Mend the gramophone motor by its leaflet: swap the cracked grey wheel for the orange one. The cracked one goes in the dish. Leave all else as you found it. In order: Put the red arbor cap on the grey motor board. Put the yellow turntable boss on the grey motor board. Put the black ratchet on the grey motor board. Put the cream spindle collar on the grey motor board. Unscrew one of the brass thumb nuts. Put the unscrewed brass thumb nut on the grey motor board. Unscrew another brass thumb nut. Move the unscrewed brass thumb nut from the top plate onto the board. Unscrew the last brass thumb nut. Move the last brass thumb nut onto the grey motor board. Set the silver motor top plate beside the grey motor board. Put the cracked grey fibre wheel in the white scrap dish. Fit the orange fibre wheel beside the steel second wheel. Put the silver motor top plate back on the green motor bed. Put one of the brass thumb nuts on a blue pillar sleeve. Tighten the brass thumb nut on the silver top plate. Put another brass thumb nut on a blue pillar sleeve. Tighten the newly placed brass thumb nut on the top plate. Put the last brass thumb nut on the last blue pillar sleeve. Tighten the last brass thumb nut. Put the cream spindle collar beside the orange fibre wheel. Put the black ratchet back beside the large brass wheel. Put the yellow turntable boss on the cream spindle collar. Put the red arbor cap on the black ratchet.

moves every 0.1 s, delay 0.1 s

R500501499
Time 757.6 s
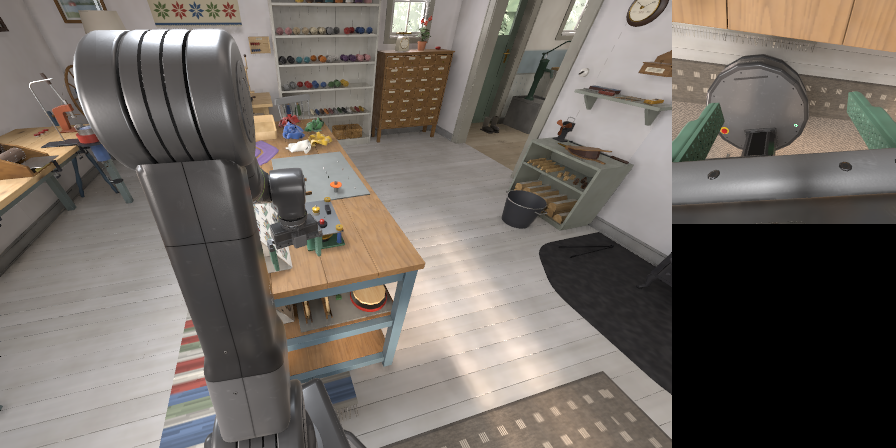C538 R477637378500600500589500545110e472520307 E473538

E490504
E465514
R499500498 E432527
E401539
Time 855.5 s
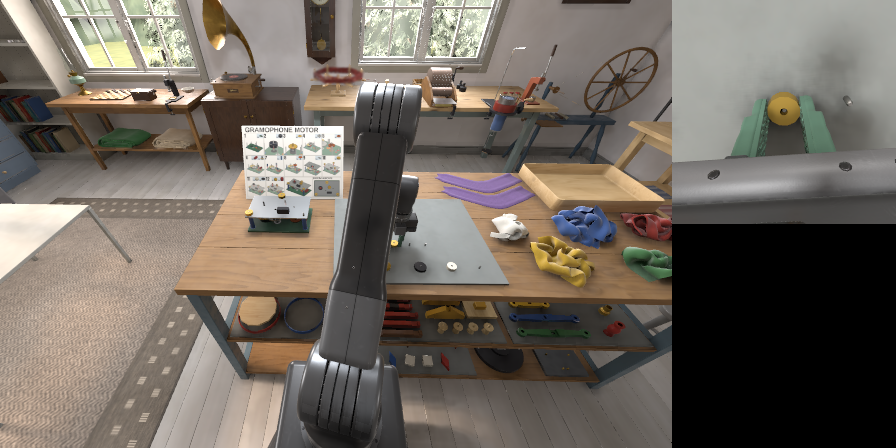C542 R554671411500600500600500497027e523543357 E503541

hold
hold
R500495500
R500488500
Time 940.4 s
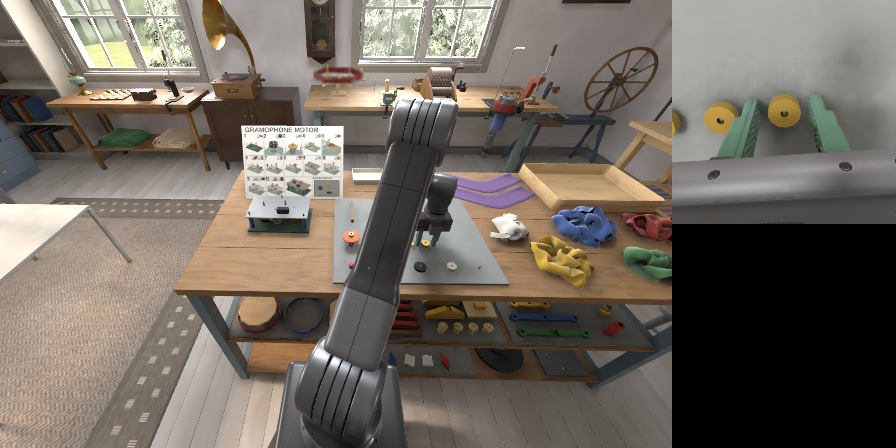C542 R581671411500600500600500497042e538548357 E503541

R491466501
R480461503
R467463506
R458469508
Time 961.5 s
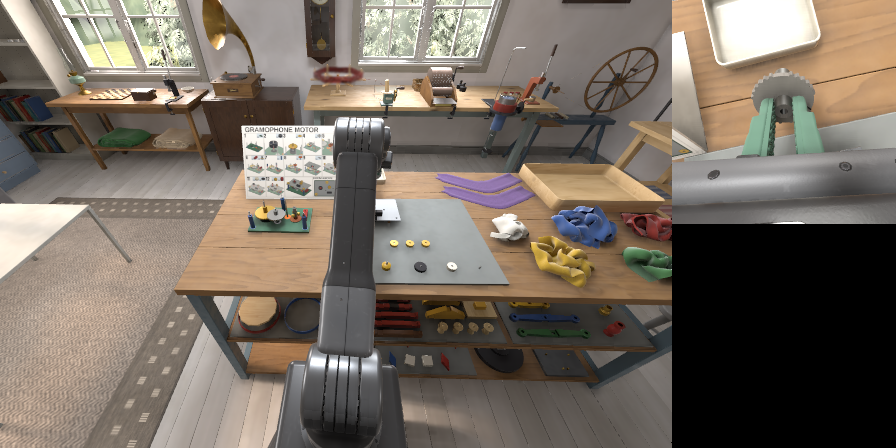C542 R544647494508583556599500485015e514568379 E503541

R501509543512500498500
R501511541512500498500
R500514533509500499500
R500518523505500499500
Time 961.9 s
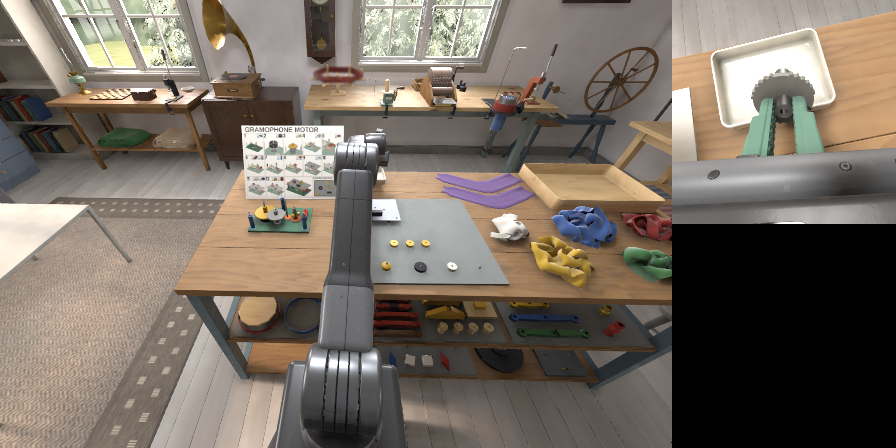C542 R544652512510573568599500485015e514587387 E503541

R500522513
R500524505
R500521501
R500516499
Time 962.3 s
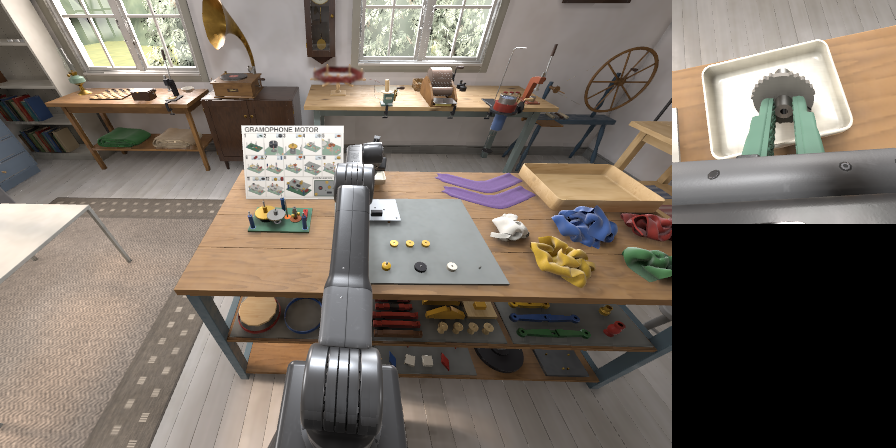C542 R545662517511571570599500485015e514597390 E503541

R500510498
R500507498
hold
hold
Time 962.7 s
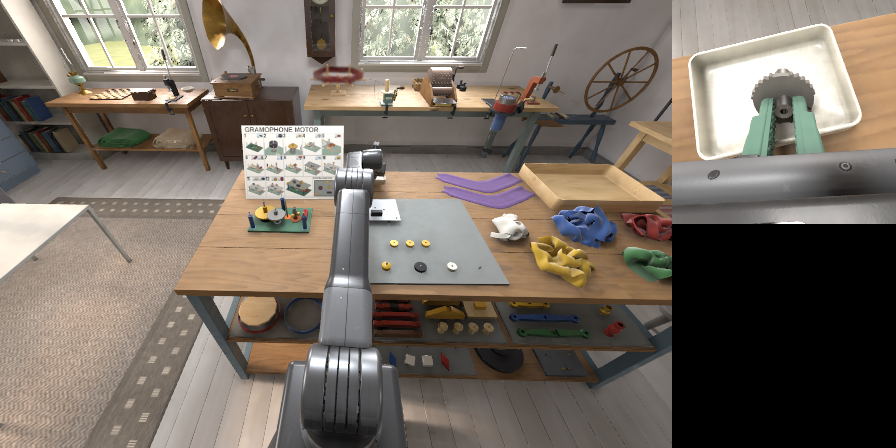C542 R545666518511570570599500485015e515599390 E503541

hold
R499501499499500500515
hold
hold
hold
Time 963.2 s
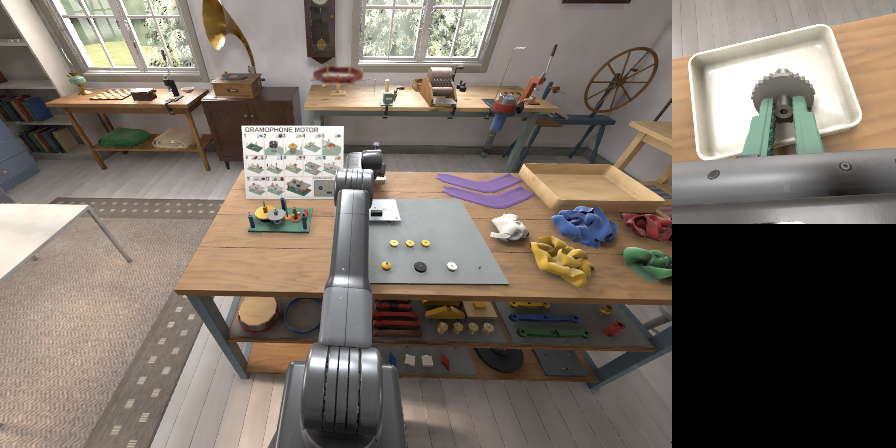C542 R545666518511570570599500485015e514599391 E503541

hold
hold
R500495496
R499491491
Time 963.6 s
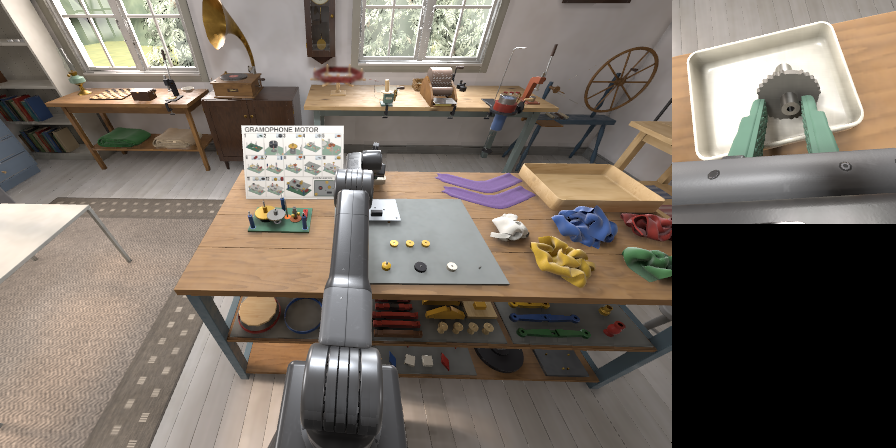C542 R544667517511571570599500485030e514599390 E503541

R498487486
R497485481498500501500
R496485473492500502500
R494484464484500503500
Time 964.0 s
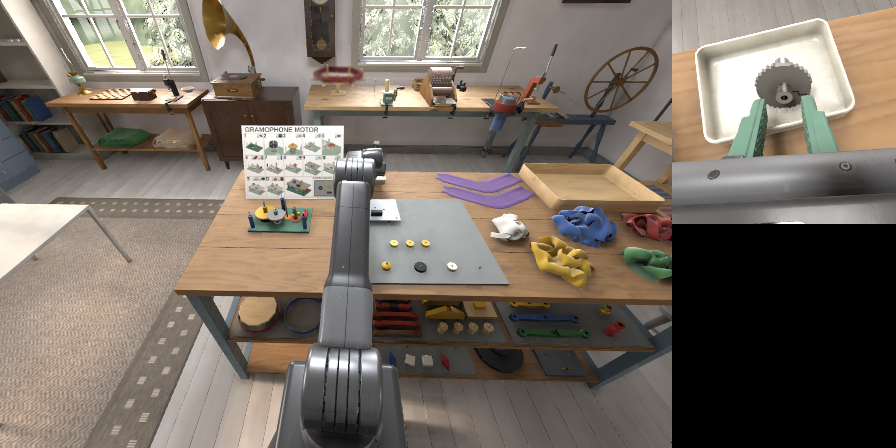C542 R544662511510573568599501485030e514585386 E503541

R493483456477500503500
R492481450474500504500
R491480446473500504500
R491479445472500504500
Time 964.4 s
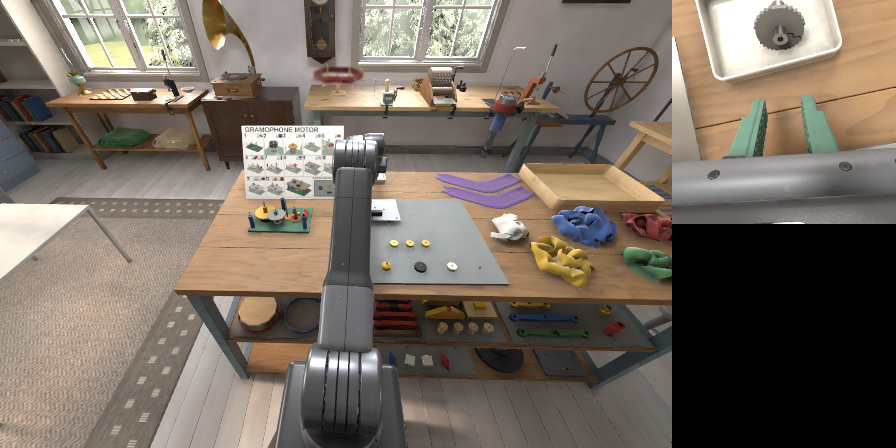C542 R541655492506591542599501484030e513573381 E503541

R490480444472500504500
R489482443474499504500
R487486443480495503503
R485491445489489501500
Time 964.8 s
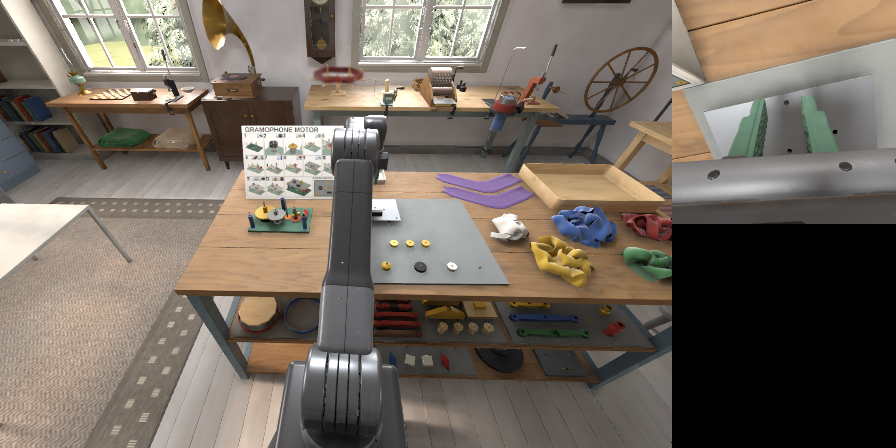C542 R536647469501600506599500486030e512565377 E503541

R483494446496486500500
R482496447499485500500
R481499448499485500495
R481500448499485500500
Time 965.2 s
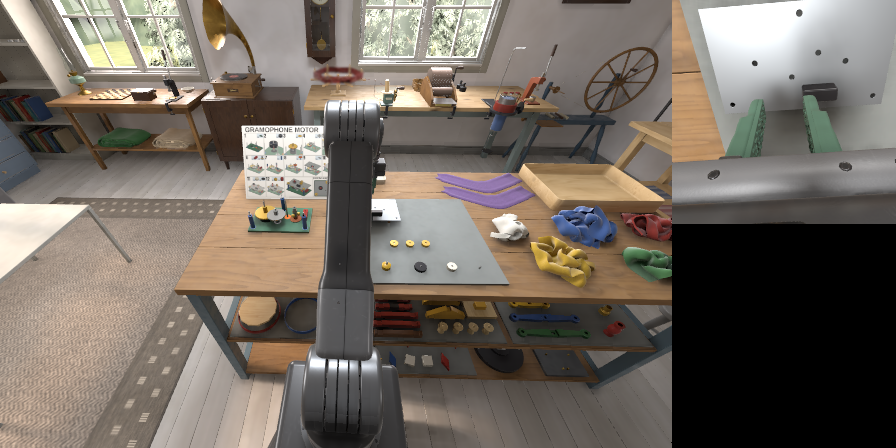C542 R529645447500600501600500506033e509546363 E503541

R481500448499483500500
R482500448500481500500
R482502450500482500500
R484506453499486500500
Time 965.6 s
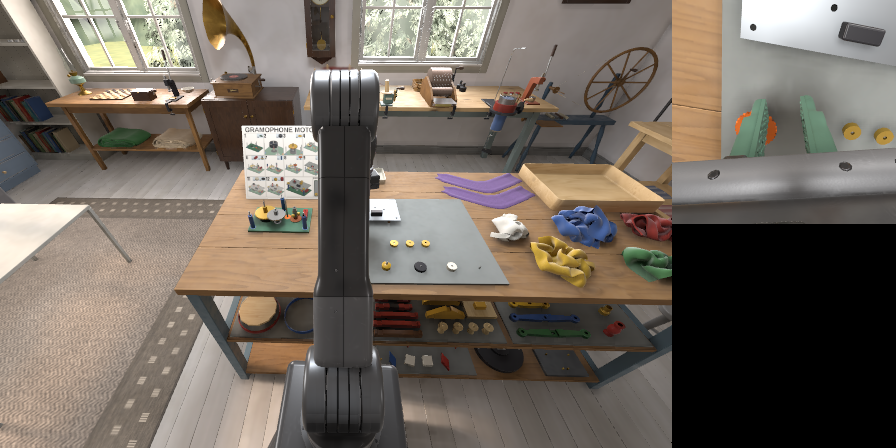C542 R521646425500600501595500531028e505534348 E503541

R487509463499492500500
R492511477
R496509489
hold
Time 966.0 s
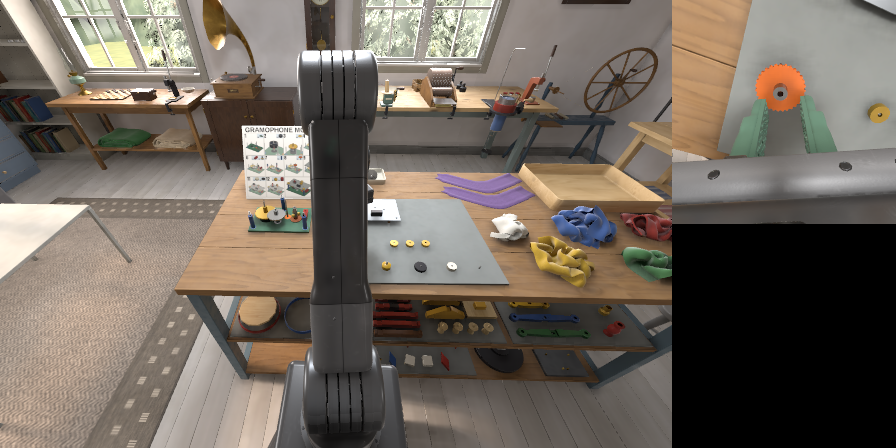C542 R517650412500600500591500541028e503531343 E503541

R500500498
hold
hold
R500505499
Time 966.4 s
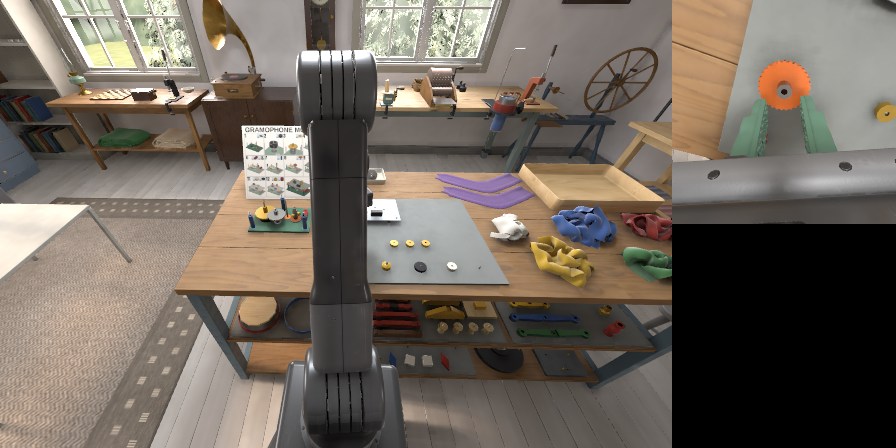C542 R516650412500600500591500541028e503531343 E503541

R500511499
R500518500
R500522500
R500519499
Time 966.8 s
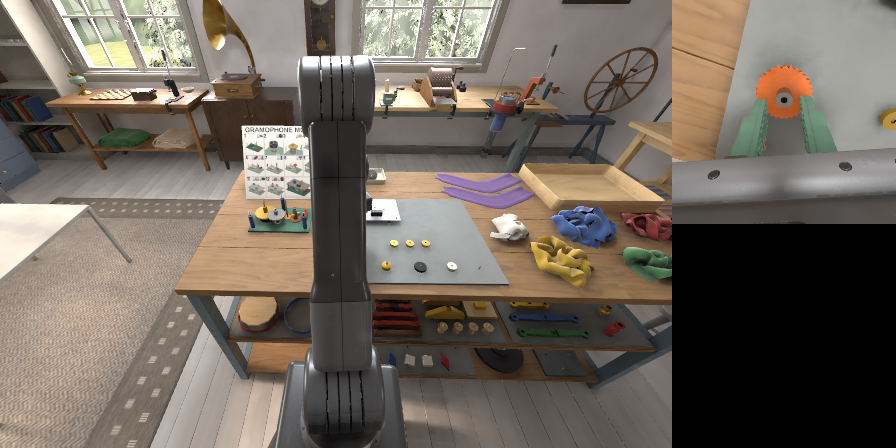C542 R516658412500600500591500541028e503534348 E503541

R500512499
hold
R500501499
hold
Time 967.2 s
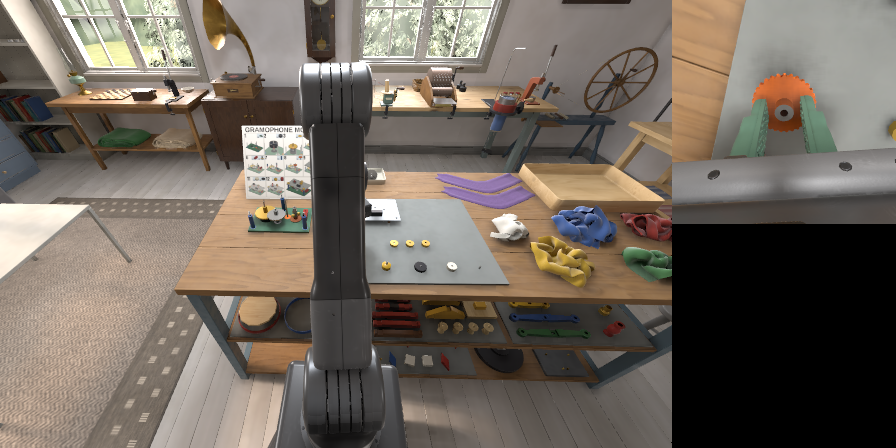C542 R516661412500600500591500541028e503535350 E503541

R500500499500499500472
hold
R500499499
hold
hold
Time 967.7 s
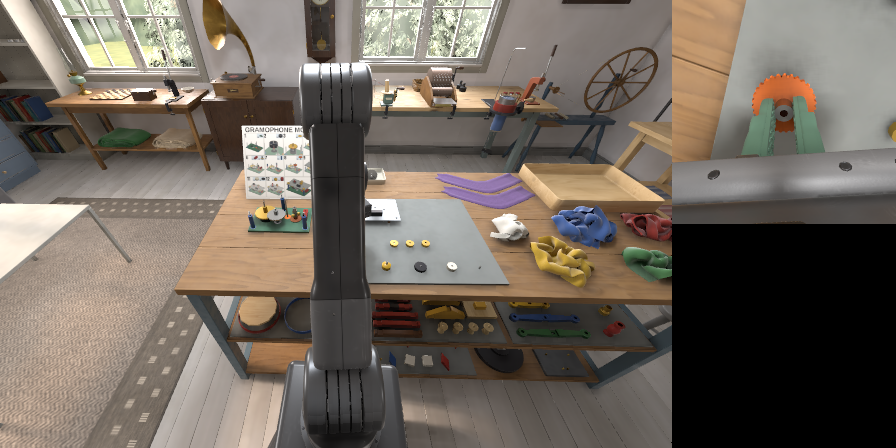C542 R516661412500600500591500541015e503535350 E503541

hold
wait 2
R500492499
R500485499
R500476500
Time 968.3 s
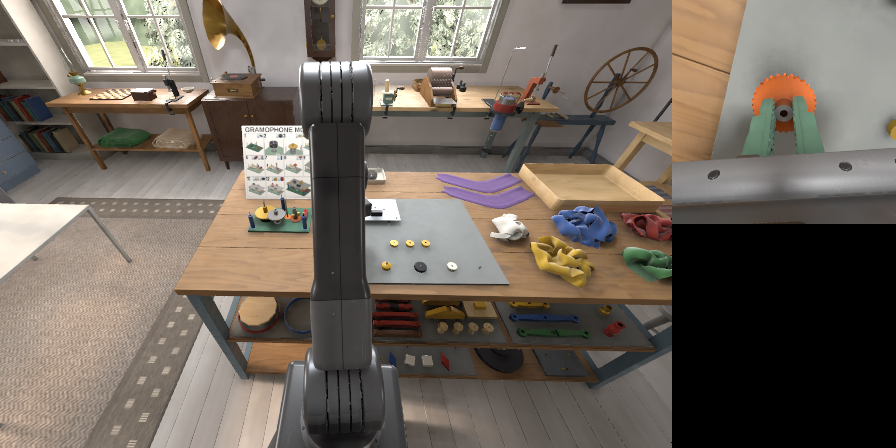C542 R516658412500600500591500541015e503534348 E503541

R498470501
R493460504
R487454507
R478454512
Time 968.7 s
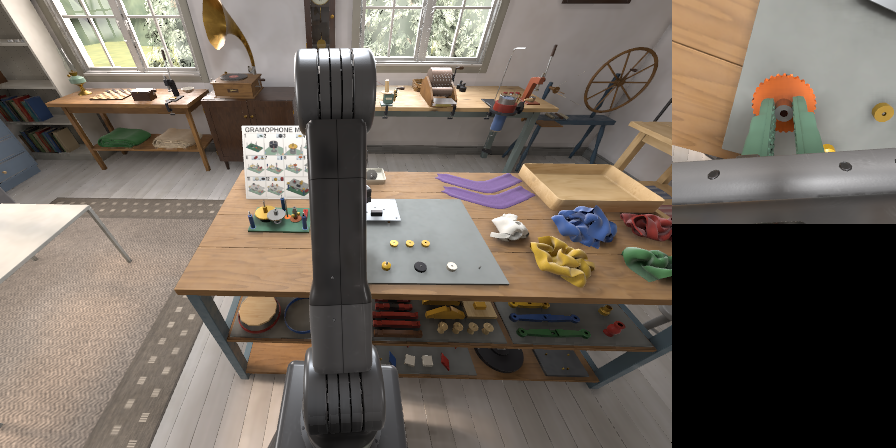C542 R514642414500600500591500541015e502529340 E503541

R470460517
R464467522
R460474525500501500500
R457480526
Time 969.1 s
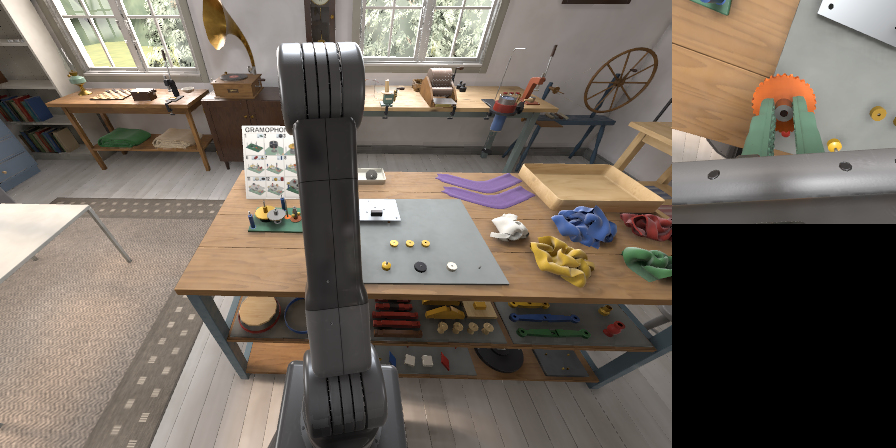C542 R499628423501600500591500541015e496529340 E503541

R456485526
R455489527
R455492527501501501500
R454495528
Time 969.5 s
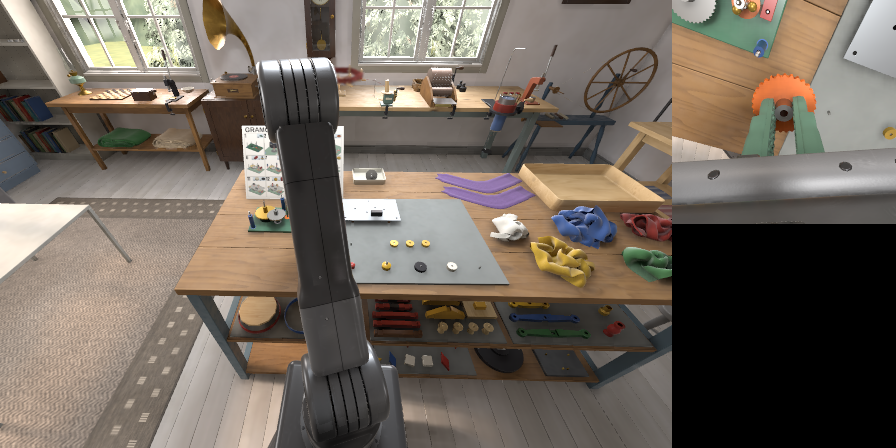C542 R480623435500600500592500540015e488535347 E503541

R455496527
R456498526
R460499524
R470500518
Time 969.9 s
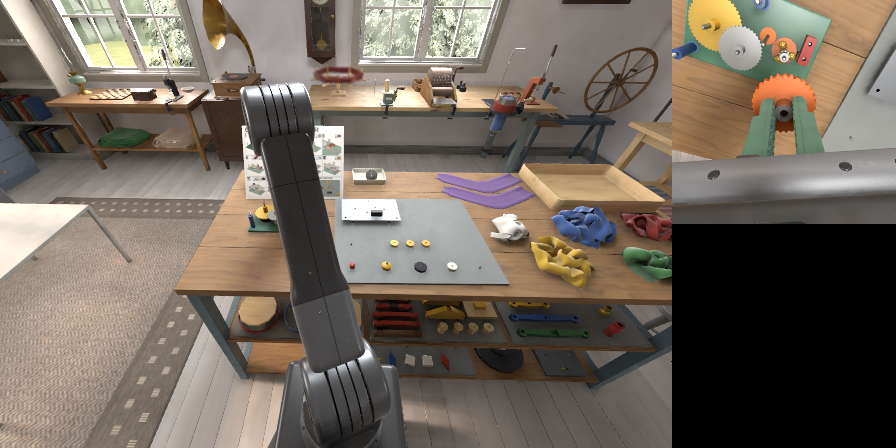C542 R461622446500600500592500540015e478546357 E503541

R482499511
R493498504
hold
hold
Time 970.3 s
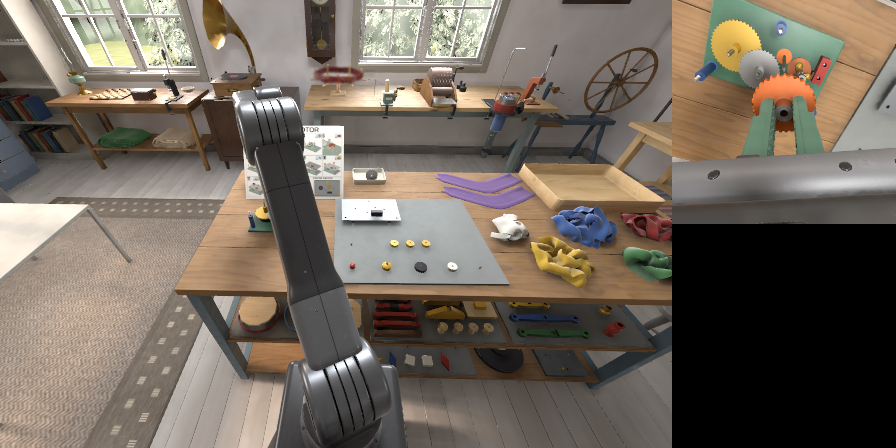C542 R456622449500600500592500540015e475549359 E503541

R501499499
hold
hold
R502499499
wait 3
R501503499
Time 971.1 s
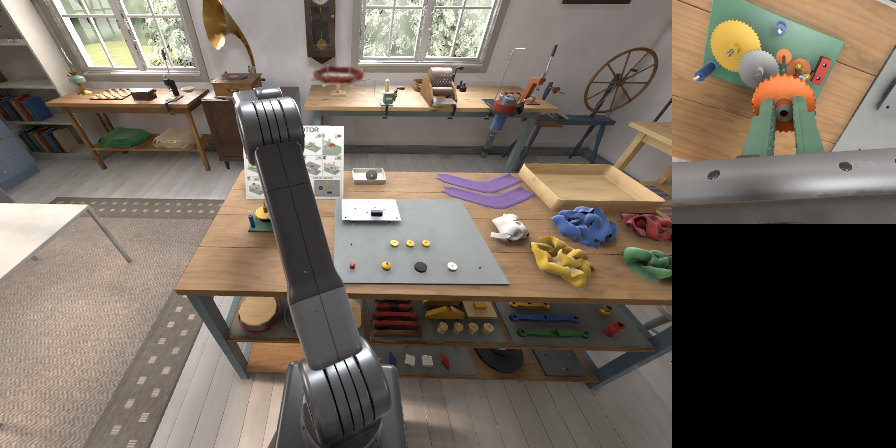C542 R456623450500600500592500540015e475549360 E503541

R501511499
R501522499
R501529499
R501530498
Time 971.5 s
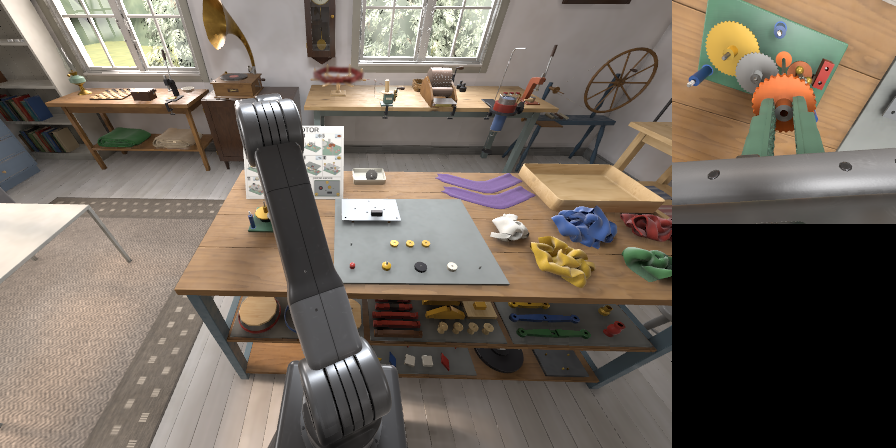C542 R456631450500600500592500540015e475551361 E503541

R501524499
R501516499
R501510499
R501506499
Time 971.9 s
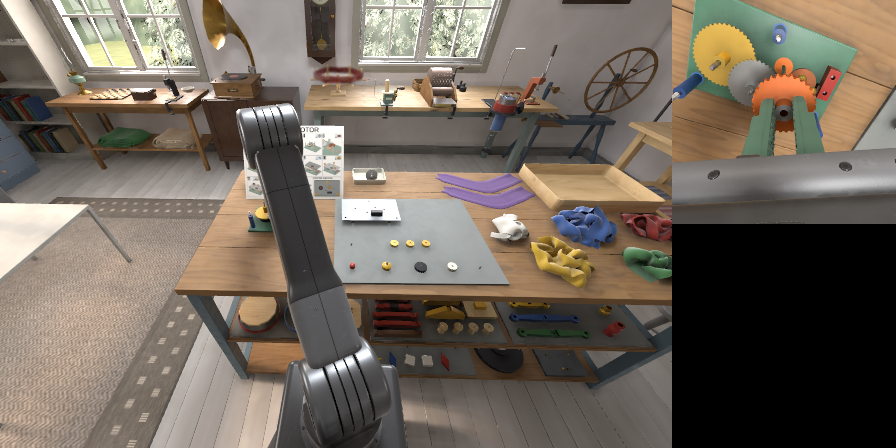C542 R456640449500600500592500540015e474553362 E503541

R501504499
R501502499
hold
hold
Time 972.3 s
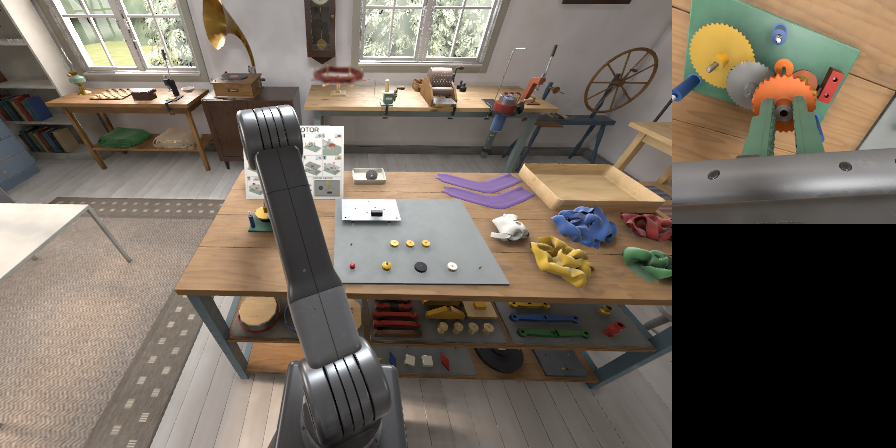C542 R456641449500600500592500540015e474554363 E503541

hold
R501505499
R501512499
R501519499
R501522499
R501523499
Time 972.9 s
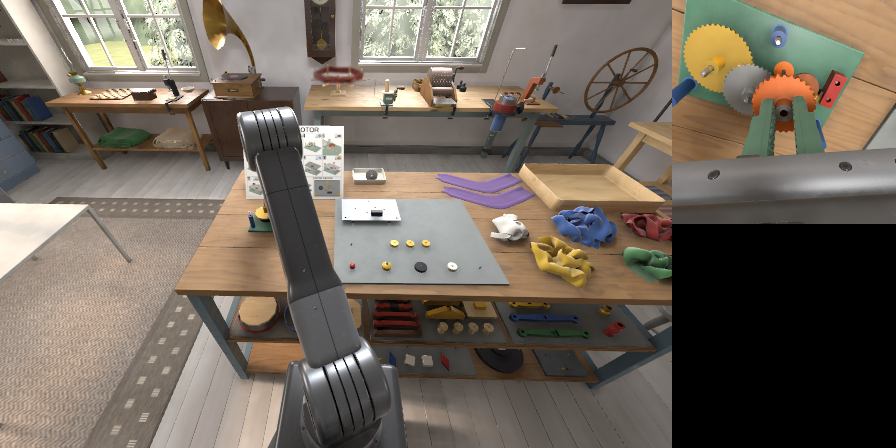C542 R456648449500600500592500540015e473556365 E503541

R501520499
R501514499
R501510499
R501508499
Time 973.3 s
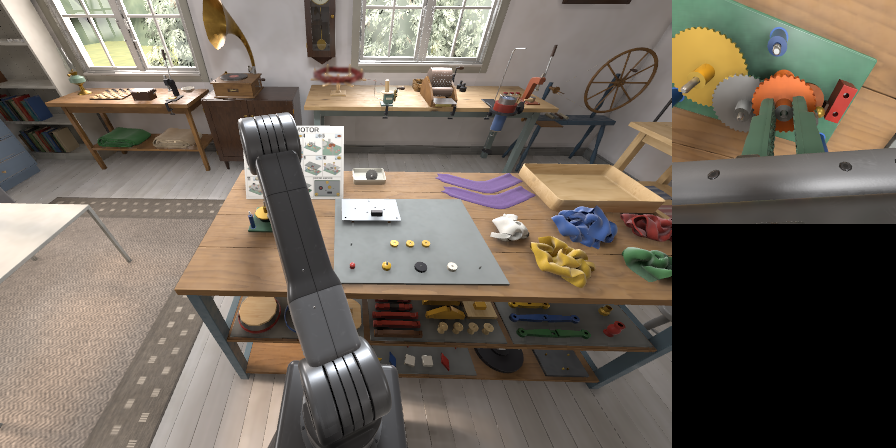C542 R456656449500600500592500540015e473559366 E503541

R501508499
R501507499
R501506499
R501503499
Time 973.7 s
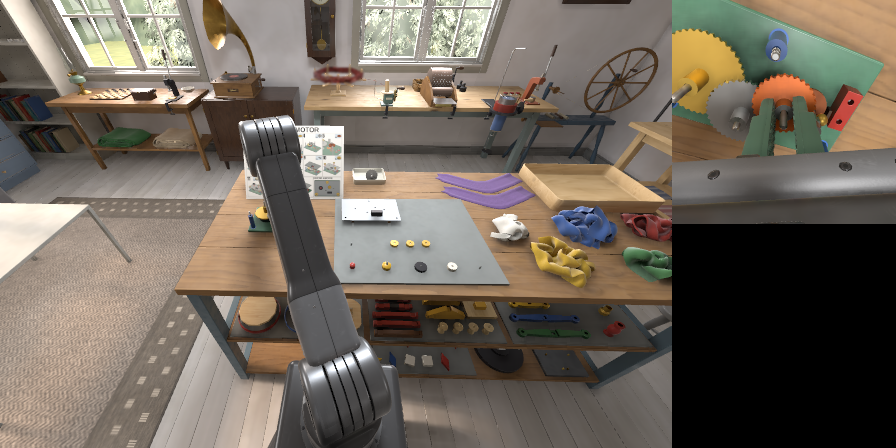C542 R456660449500600500592500540015e472560367 E503541

hold
hold
R500500499500501500515
R500500499500501500513
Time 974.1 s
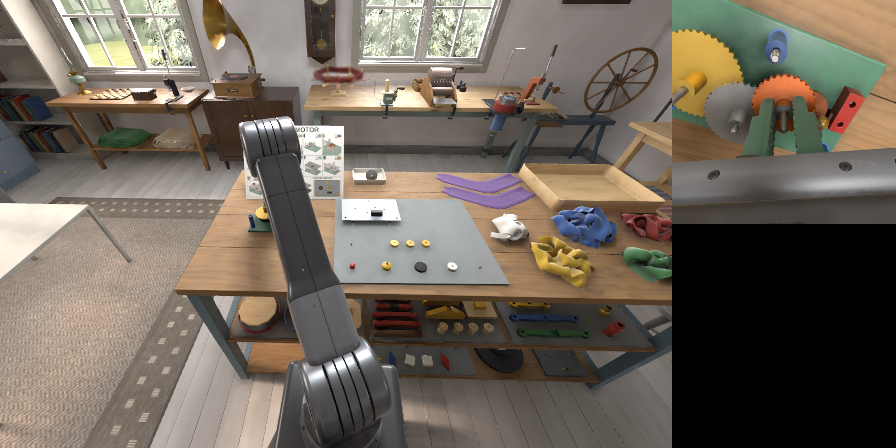C542 R456660449500600500592500539015e472560368 E503541

R501500499500500500500
hold
hold
hold
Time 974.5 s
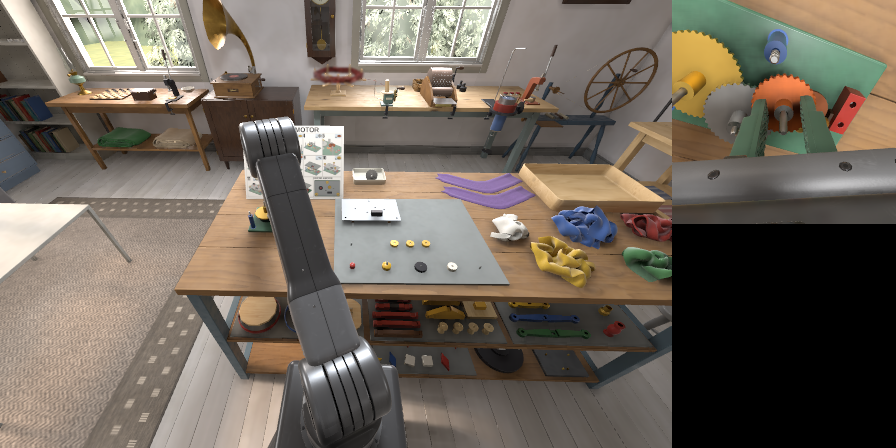C542 R456660449500600500592500539028e472560368 E503541

R500495499
R500489499
R501477499
R503465499
R509456500
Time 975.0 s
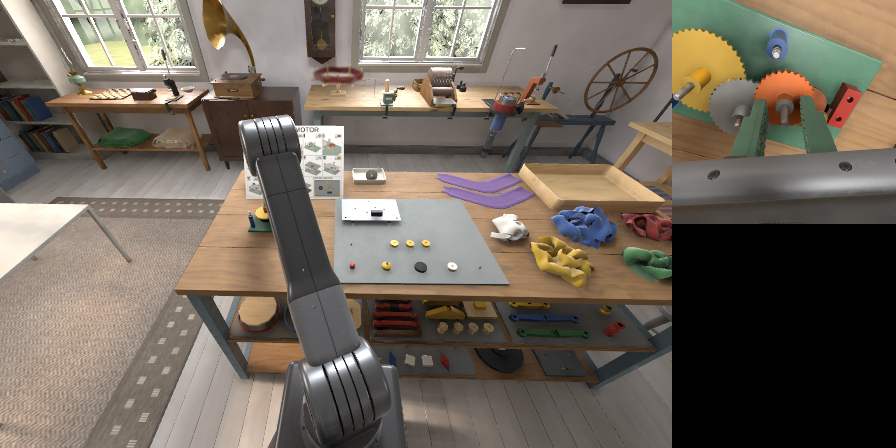C542 R456654449500600500592500539028e473557365 E503541

R517454499
R529463498500502500500
R541478498500507500500
R550491498500509500532
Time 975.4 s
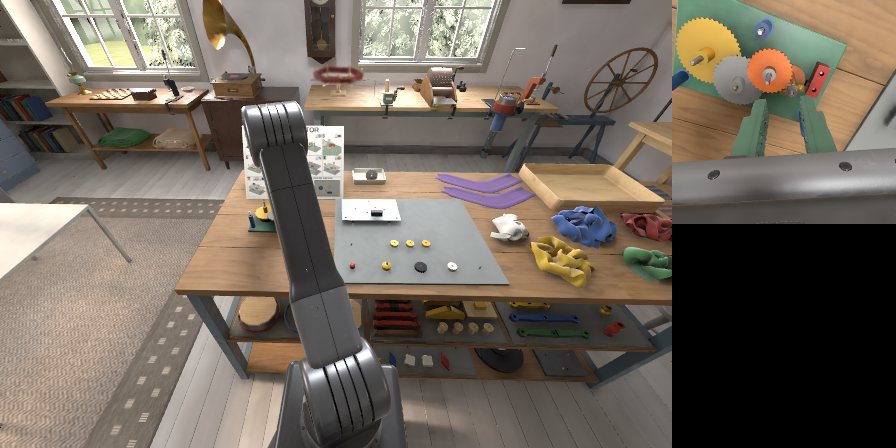C542 R465637449500600500593500537028e480549362 E503541

R553497498500509500500
R553499497500508500500
R552500497500507500500
R552499498500507500500
